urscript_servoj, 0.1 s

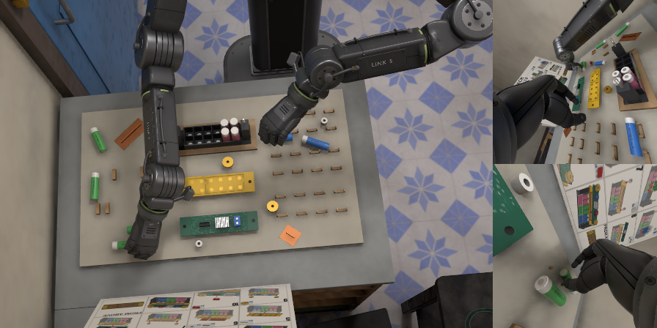R joints 41 20 -19 54 -8 -56 3, 673 -397 34, -1 -55 -83, 100 -2 0, 14, tips 13 21 105, 13 58 105, 5 37 63, -8 34 55, -18 33 50. L joints 71 25 -90 108 39 -48 37, 483 -79 142, 19 -11 -98, -52 83 -20, 11, tips 13 -23 105, 13 -56 106, 5 -37 62, -8 -34 55, -18 -33 50. Torso joints 811. Base. Camera 960 -101 1364, -32 -3 -95, 7 100 -6
servoj([0.7187, 0.3533, -0.3304, 0.9430, -0.1364, -0.9742, 0.0454]) # right
rq_move(212) # right
set_thumb([0.013, 0.021, 0.105]) # right
set_index([0.013, 0.058, 0.105]) # right
set_middle([0.005, 0.037, 0.063]) # right
set_ring([-0.008, 0.034, 0.055]) # right
set_little([-0.018, 0.033, 0.050]) # right
servoj([1.2392, 0.4393, -1.5652, 1.8888, 0.6859, -0.8450, 0.6415]) # left
rq_move(220) # left
set_thumb([0.013, -0.023, 0.105]) # left
set_index([0.013, -0.056, 0.106]) # left
set_middle([0.005, -0.037, 0.062]) # left
set_ring([-0.008, -0.034, 0.055]) # left
set_little([-0.018, -0.033, 0.050]) # left
set_torso([0.811])
set_base([0.000, 0.000, 0.0000])

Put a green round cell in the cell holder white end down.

servoj([0.7216, 0.3426, -0.3351, 0.8959, -0.1510, -0.9324, 0.0622]) # right
rq_move(213) # right
set_index([0.012, 0.058, 0.105]) # right
set_middle([0.005, 0.037, 0.062]) # right
set_thumb([0.012, -0.023, 0.105]) # left
set_ring([-0.008, -0.034, 0.056]) # left
set_base([0.000, 0.000, -0.0003])
